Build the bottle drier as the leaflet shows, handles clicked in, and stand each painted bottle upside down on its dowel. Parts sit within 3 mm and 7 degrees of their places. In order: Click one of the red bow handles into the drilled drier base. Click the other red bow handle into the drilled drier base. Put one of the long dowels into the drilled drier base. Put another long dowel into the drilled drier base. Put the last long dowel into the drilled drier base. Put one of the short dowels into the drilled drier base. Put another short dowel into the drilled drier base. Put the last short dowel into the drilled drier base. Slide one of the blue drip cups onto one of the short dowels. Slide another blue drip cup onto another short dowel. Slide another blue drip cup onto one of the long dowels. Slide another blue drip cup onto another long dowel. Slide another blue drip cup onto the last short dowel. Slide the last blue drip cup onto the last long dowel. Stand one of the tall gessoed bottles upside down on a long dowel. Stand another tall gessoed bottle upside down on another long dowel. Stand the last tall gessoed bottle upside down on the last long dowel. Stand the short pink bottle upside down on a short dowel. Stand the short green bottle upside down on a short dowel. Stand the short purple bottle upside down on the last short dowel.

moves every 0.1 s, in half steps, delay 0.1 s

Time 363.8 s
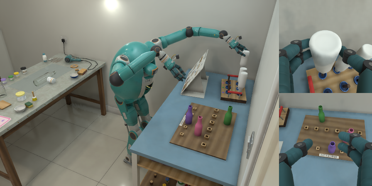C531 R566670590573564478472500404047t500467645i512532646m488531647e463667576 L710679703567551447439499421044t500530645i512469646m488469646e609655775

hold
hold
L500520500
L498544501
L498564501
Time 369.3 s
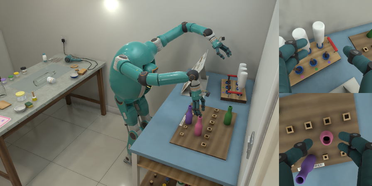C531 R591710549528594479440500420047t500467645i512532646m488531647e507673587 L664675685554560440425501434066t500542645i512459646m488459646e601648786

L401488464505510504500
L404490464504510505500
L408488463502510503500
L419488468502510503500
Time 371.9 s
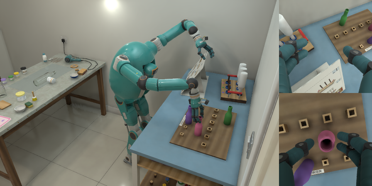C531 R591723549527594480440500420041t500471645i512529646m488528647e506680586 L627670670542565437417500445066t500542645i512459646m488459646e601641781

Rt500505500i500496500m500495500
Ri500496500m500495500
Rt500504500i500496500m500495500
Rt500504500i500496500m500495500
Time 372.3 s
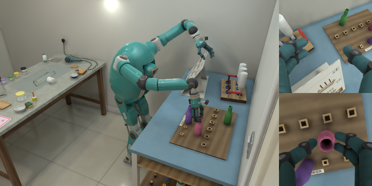C531 R591723549527594480440500420030t500476645i512524646m488522646e506680586 L627670670542565437417500445066t500542645i512459646m488459646e601642781

Rt500504500i500496500m500495500
Rt500504500i500496500m500495500
Rt500504500i500496500m500495500
Rt500499500i500496501m500500499
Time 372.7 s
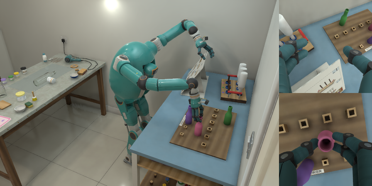C531 R591723549527594480440500420022t500480645i512520646m488518647e506680586 L627670670542565437417500445066t500542645i512459646m488459646e601642781

Rt500499500i500496501
Ri500496500
Ri500494500
Rt500505499i500496499m500498500
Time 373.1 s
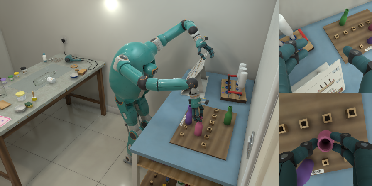C531 R591723549527594480440500420021t500479646i512516647m488518646e506680586 L627670670542565437417500445066t500542645i512459646m488459646e601642781

Rt500511496i500493497m500493498
Rt500512496i500493497m500493498
Rt500511496i500491496m500493498
Rt500513495i500489495m500491497
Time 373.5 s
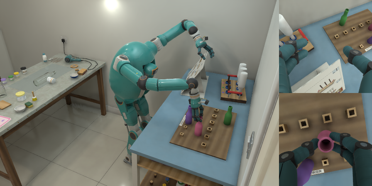C531 R591723549527594480440500420017t500482645i512515646m488516646e506680586 L627670670542565437417500445066t500542645i512459646m488459646e601642781

Rt500515494i500487495m500489496
Ri500488495
hold
R500496500 L500496500498500501500
R500476500 L497480500493494510500
R500458500 L496462498487486520500
R500456500502500499500 L490452497481480529500e492484499
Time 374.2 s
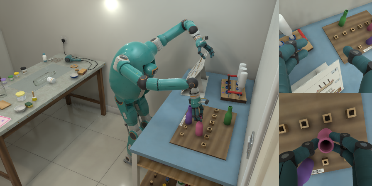C531 R591721549527594480440500420016t500482645i512515646m488516645e506679586 L626668670541565436418496443066t500542645i512459646m488459646e601641782

R500464503504502495500i500488495m500489496 L484450495476474538500
R499472506510506490500t500518492i500486494m500487495 L477452492473470545500
R500472513516508485500t500520491i500484493m500485494 L472458489473470547500
R501472524521510482500t500521490i500483493 L468464487474470546500
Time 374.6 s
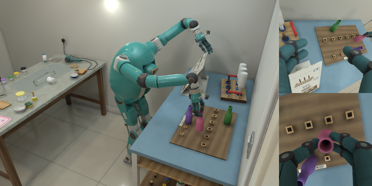C531 R591713549530594483439505421016t500482645i512515646m488516645e506676586 L623658669536564432435465433066t500542645i512459646m488459646e599639781

R501466534525510479500m500484494 L464468485476470548500
R501462544526510478500 L461470481476470548500
R502462553529512479500 L462472479477470549500e494482489
R503464558529512479500 L462472476477472549500
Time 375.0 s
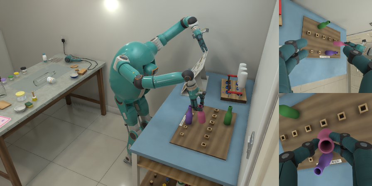C531 R591706557544590496436528429016t500483644i512514646m488516645e499677582 L615650666530562427470434432066t500542645i512459646m488459646e599636779

R502460560529510479500 L461472474478472551500
R503464565530510480500 L463480470481472551500
R504460566532510479500 L463482467481474549500
R503460568533508481500 L469490465482478543500
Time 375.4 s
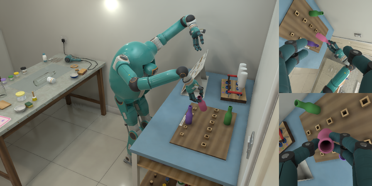C531 R592697571557581511437552443016t500483644i512514646m488516646e492680580 L606644660522559422513419442066t500542645i512459646m488459646e598633776

R504460569531508482500 L476496468486480538500
R505460571531508482500 L484502472490484530500
R505460574533506483500 L491504477494490522500
R504458572533506483500 L496504488497496512500
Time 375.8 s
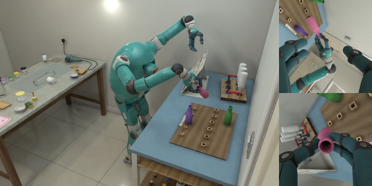C531 R593688587569568524442572462016t500483644i512514646m488516646e487684578 L601643653518556419544422455066t500542645i512459646m488459646e599631771

R504456572534506482500 L498502497
R501456569535504484500
R498454568535504484500
R495450564534504485500e500528503
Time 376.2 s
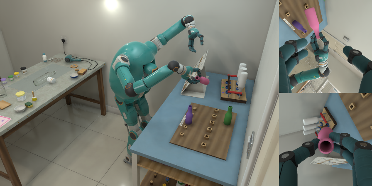C531 R594678603578551536451586485016t500483644i512514646m488516646e486688578 L600644651516556419549424458066t500542645i512459646m488459646e599631770

R491446559534502485500e501526504
R486442552534500485500
R481436544534500485500
R475440531530500487500
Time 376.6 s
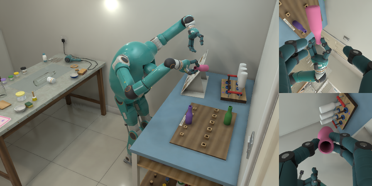C531 R592666617583532545461592509015t500483644i512514646m488516646e485693579 L600643651516556418548424457066t500542645i512459646m488459646e599631770

R471442519524500489500
R474452509517500493500
R480464503511500494500
R488480501
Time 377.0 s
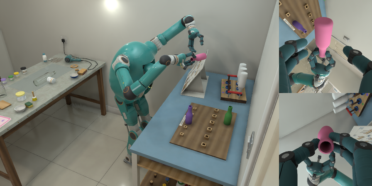C531 R586653622585516549468591526015t500483644i512514646m488516646e483694578 L600644651516556419548424457066t500542645i512459646m488459646e599631770

R497494500502498499500t500519491i500484494m500483493
hold
hold
hold
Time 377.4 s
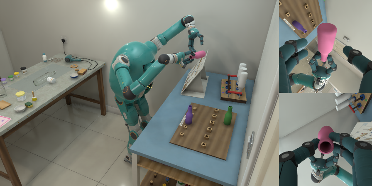C531 R585651622585514550468591528015t500483644i512514646m488516646e482694578 L600644651516556419548424457066t500542645i512459646m488459646e599631770

B499504497
B498511491
B496518484
B495524478
